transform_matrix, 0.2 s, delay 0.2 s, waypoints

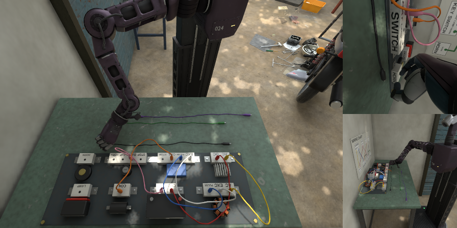R 340 -598 41, -21 -76 -61, 97 -26 0, 10, tips 14 24 90, 14 56 91, 6 37 62, -8 34 55, -18 33 50. Base. Camera 687 -422 636, -54 18 -83, 32 95 0
matrix: 0.154 0.967 -0.205 0.340 0.593 -0.256 -0.763 -0.598 -0.790 -0.005 -0.613 0.041; gripper: 0.010; thumb: 0.014 0.024 0.090; index: 0.014 0.056 0.091; middle: 0.006 0.037 0.062; ring: -0.008 0.034 0.055; little: -0.018 0.033 0.050
base: 0.000 0.000 0.000

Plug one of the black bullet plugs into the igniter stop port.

matrix: 0.158 0.967 -0.200 0.339 0.594 -0.255 -0.763 -0.597 -0.789 0.002 -0.615 0.003; thumb: 0.015 0.023 0.090; little: -0.017 0.033 0.050
